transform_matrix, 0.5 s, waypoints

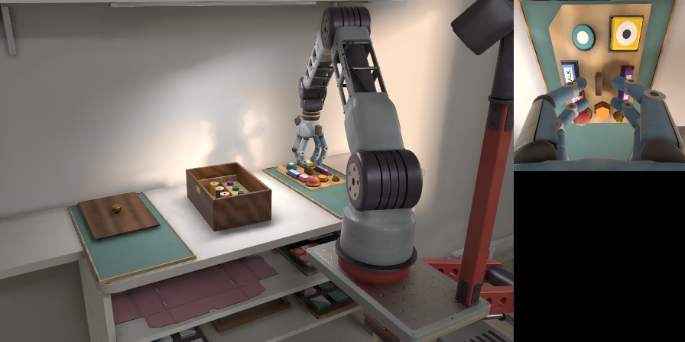R 77 -595 61, -1 1 -100, -100 -4 1, 35, tips 18 -26 147, 18 25 147, -18 25 147, -18 -25 147. Base. Camera 953 686 601, -43 -83 -35, -89 46 0
matrix: 0.040 -0.999 -0.007 0.077 -0.999 -0.040 0.007 -0.595 -0.007 0.006 -1.000 0.061; gripper: 0.035; thumb: 0.018 -0.026 0.147; index: 0.018 0.025 0.147; middle: -0.018 0.025 0.147; ring: -0.018 -0.025 0.147
base: 0.000 0.000 0.000

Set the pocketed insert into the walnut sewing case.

matrix: 0.023 -1.000 -0.005 0.078 -1.000 -0.023 -0.002 -0.596 0.001 0.005 -1.000 0.050; gripper: 0.029; thumb: 0.018 -0.022 0.147; index: 0.018 0.022 0.146; middle: -0.018 0.021 0.146; ring: -0.018 -0.022 0.146
